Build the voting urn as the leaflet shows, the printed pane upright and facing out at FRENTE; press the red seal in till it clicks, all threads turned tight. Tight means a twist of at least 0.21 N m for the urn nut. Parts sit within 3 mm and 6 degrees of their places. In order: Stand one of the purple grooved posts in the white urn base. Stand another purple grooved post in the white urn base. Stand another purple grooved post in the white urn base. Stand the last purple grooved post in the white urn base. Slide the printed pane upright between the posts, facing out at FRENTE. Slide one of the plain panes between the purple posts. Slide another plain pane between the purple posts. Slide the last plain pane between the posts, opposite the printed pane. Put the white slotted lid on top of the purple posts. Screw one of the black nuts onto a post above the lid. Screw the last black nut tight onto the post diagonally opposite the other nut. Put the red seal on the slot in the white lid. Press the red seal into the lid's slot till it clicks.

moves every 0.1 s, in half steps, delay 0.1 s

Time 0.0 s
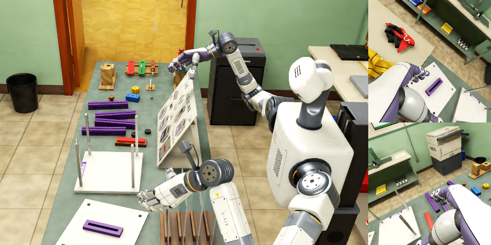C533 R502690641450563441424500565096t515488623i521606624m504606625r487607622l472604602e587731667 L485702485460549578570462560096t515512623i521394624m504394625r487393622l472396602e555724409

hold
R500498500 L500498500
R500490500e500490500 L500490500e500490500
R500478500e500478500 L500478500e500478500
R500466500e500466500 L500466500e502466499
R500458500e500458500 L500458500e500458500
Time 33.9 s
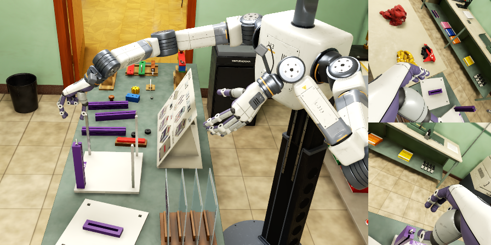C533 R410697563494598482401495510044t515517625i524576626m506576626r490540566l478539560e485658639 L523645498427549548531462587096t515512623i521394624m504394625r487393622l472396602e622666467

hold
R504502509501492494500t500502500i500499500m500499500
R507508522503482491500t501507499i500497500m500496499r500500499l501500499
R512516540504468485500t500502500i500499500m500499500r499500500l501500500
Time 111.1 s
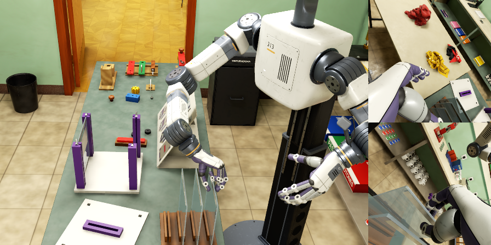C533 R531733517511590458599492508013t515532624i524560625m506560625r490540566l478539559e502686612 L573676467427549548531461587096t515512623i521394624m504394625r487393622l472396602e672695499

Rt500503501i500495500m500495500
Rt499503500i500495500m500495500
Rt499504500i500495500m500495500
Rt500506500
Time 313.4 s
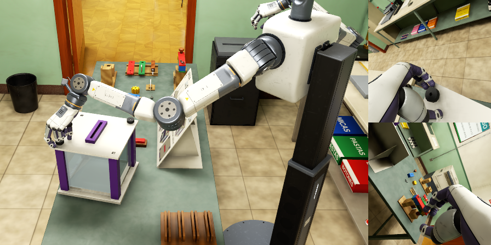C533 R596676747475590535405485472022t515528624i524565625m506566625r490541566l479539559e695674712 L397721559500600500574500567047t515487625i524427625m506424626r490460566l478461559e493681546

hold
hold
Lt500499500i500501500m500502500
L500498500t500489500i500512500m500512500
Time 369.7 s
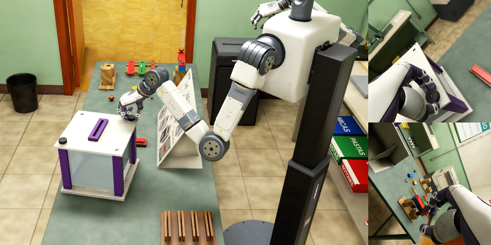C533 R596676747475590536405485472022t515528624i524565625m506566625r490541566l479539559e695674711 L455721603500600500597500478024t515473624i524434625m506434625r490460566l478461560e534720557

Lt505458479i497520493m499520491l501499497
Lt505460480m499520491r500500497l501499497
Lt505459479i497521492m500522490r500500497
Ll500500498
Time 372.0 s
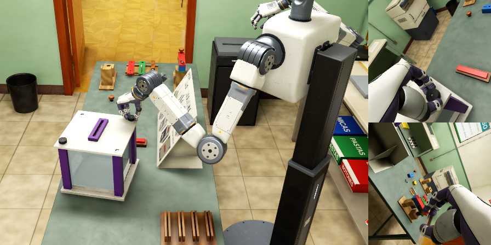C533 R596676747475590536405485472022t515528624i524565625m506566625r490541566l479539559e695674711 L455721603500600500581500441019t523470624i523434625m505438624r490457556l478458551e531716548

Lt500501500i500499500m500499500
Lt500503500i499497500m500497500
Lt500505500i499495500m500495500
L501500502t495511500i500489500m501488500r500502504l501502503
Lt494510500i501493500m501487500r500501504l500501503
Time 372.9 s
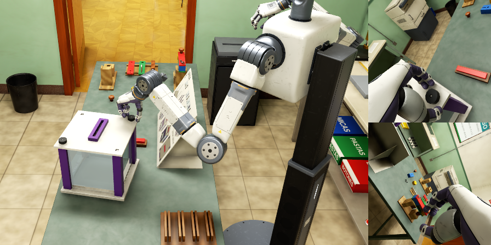C533 R596676747475590536405485472022t515528624i524565625m506566625r490541566l479539559e695674711 L455721603500600500580500440044t517483624i523424625m506423625r490459562l478460555e531716548

Lr500500502l501501503
Lr500500502
Lr500500502
Ll500499501
Lr500501501
L500494500
L500484500
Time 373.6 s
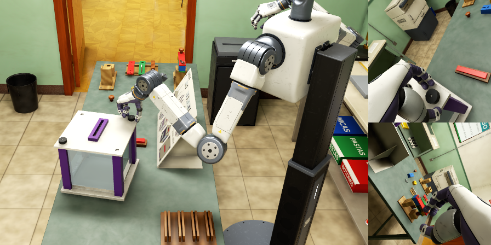C533 R596676747475590536405485472022t515528624i524565625m506566625r490541566l479539559e695674711 L455721603500600500580500440044t515483624i523424625m506424625r490459566l479461559e531716548

L500470500
L500460500e477492508
L500458500e475492509
L500464500
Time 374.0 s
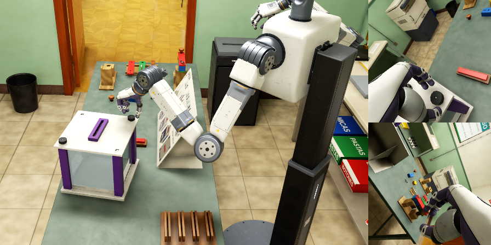C533 R596676747475590536405485472022t515528624i524565625m506566625r490541566l479539559e695674711 L455715603500600500580500440044t515483624i523424625m506424625r490460566l479461559e528715549

L500476500
hold
hold
hold
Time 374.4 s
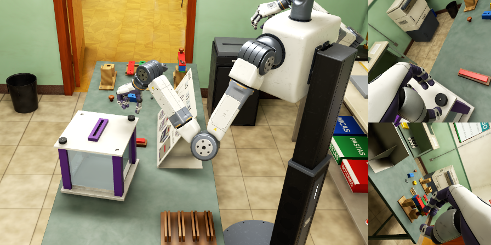C533 R596676747475590536405485472022t515528624i524565625m506566625r490541566l479539559e695675712 L455711603500600500580500440044t515483624i523424625m506424625r490460566l479461559e525714550

hold
B500500505
B500500513
L499500498 B500500523
L499500498 B500500533
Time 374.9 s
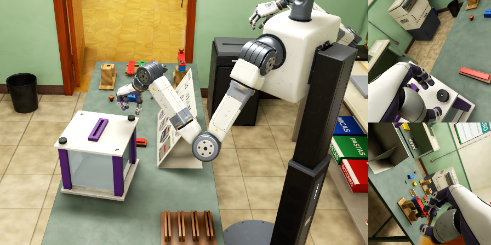C533 R592676747474590535406485470022t515528624i524565625m506566625r490541566l479539559e693675713 L455711599500600500582500442044t515483624i523424625m506424625r490460566l479461559e526714548

B500500542
B500500550
B500500558
B500500564
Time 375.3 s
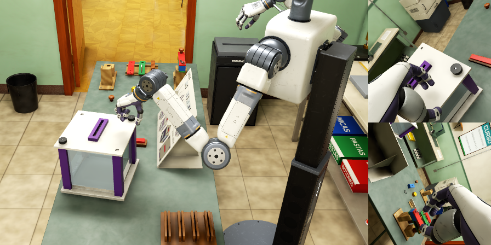C533 R574676743470590531411485458022t515528624i524565625m506566625r490541566l479539559e680674722 L457711579500600500589500454044t515483624i523424625m506424625r490460566l479461559e533714538

B500500570
B500500575
B500500580
B500500582
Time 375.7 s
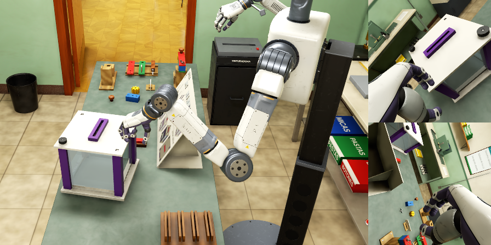C533 R550676734465590525420485442022t515528624i524565625m506566625r490541566l479539559e655674733 L464711551500600500596500470044t515483624i523424625m506424625r490460566l479461559e548714524

B500500583
B500500583
B500500582
B500500581
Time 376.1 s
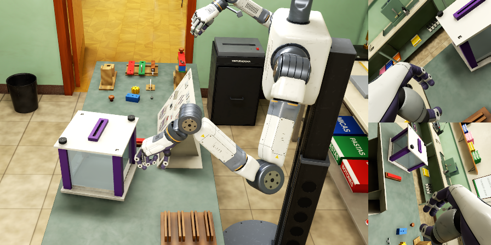C533 R520676714460590516436485424022t515528624i524565625m506566625r490541566l479539559e623674739 L482711517500600500600501494044t515483624i523424625m506424625r490460566l479461559e570714510

B500500576
B500500573
B500500566
B500500559
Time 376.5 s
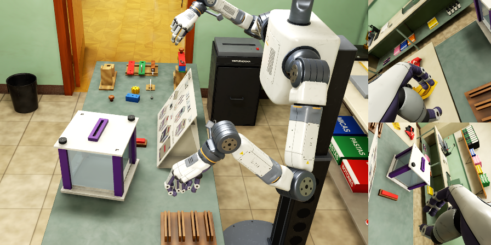C533 R496676687457590505457485411022t515528624i524565625m506566625r490541566l479539559e591674738 L509711486499600500598501520044t515483624i523424625m506424625r490460566l479461559e593714503

B500500553
B500500546
B500500537
B500500526
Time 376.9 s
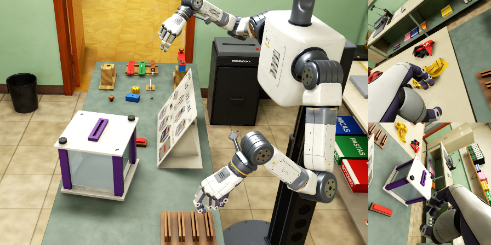C533 R485676671457590499470485406022t515528624i524565625m506566625r490541566l479539559e570674733 L526711473499600500594501533044t515483624i523424625m506424625r490460566l479461559e609714501

B500500517
hold
hold
hold
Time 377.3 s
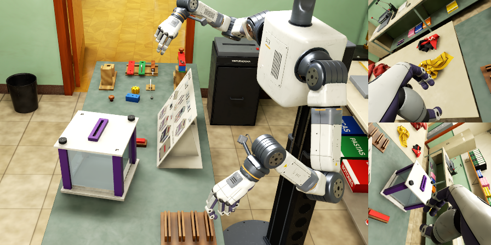C533 R482676663457590497475485404022t515528624i524565625m506566625r490541566l479539559e563674730 L533711469500600500592500538044t515483624i523424625m506424625r490460566l479461559e615714501

hold
hold
R492502498494500494500t500495500i500505500m500505500
R483504497486498486500t500492500i500508500m500507500
R469506494474498476500t500493500i500507500
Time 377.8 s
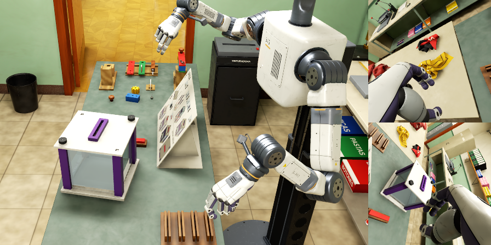C533 R482676664458590496475484405024t515528624i524566625m506566625r490541566l479539559e563674730 L533711469500600500592500538044t515483624i523424625m506424625r490460566l479461559e615714501

R460508493466496467500
R452510489460496462500
R448512487456496460500
R447512485454496461500
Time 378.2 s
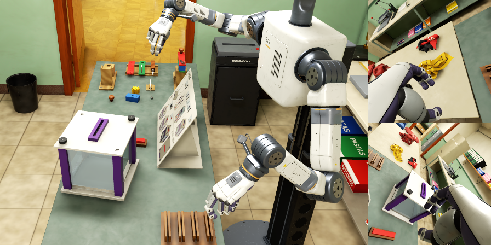C533 R476678661477594476473470409037t515521624i524573625m506572625r490541566l479539559e557669731 L533711469500600500592500538044t515483624i523424625m506424625r490460566l479461559e615714501

R446512483456496462500
R445512479456494462500
R444516470453494462500
R439518459453492462500
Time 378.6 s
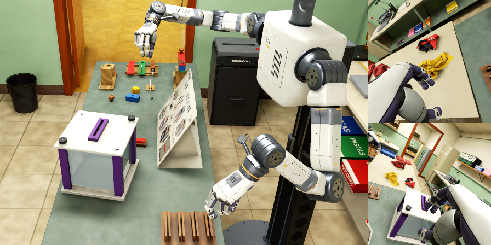C533 R466679657502586448465452419037t515521624i524573625m506573625r490541566l479539559e546667727 L533711469500600500592500538044t515483624i523424625m506424625r490460566l479461559e615714501

R437522448451490463500
R432530435455488465500
R432542423457486468500
R437556417472486480500
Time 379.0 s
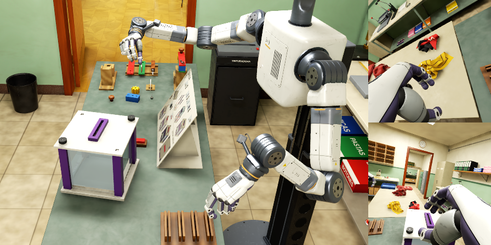C533 R455683647525561425456439435037t515521624i524573625m506573625r490541566l479539559e530682710 L533711469500600500592500538044t515483624i523424625m506424625r490460566l479461559e615714501

R447572420487486492500
R464588435507486507500
R479602451522486519500
R491610472534486525500
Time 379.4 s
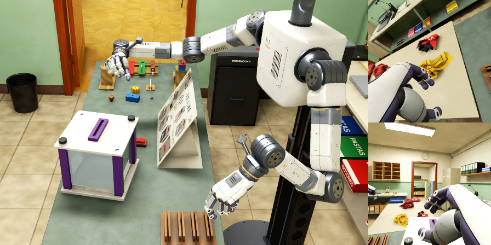C533 R446693633537549421456435439037t515521624i524573625m506573625r490541566l479539559e515685688 L533711469500600500592500538044t515483624i523424625m506424625r490460566l479461559e615714501

R501614487541488528500
R507614500544488530500e498498497
R510614508546490532500e508506512
R513612516547490531500
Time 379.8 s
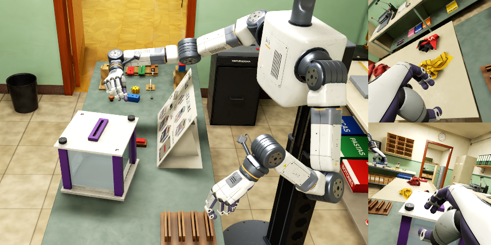C533 R445718628533574441475447419037t515521624i524573625m506573625r490541566l479539559e511684681 L533711469500600500592500538044t515483624i523424625m506424625r490460566l479461559e615714501

R515614519547490531500
R517614522546490529500
R518610524545492528500
R519606526542494527500
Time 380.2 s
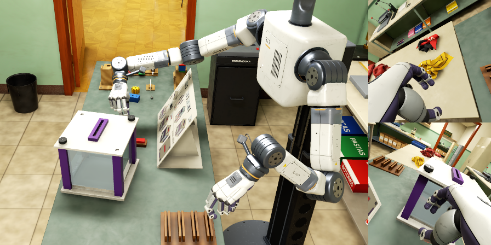C533 R447741632519593469490470405037t515521624i524573625m506573625r490541566l479539559e514687684 L533711469500600500592500538044t515483624i523424625m506424625r490460566l479461559e615714501

R519598526541494525500
R513576520531496521500e518512517
R509554513522496514500e511506512
R504530507512498507500
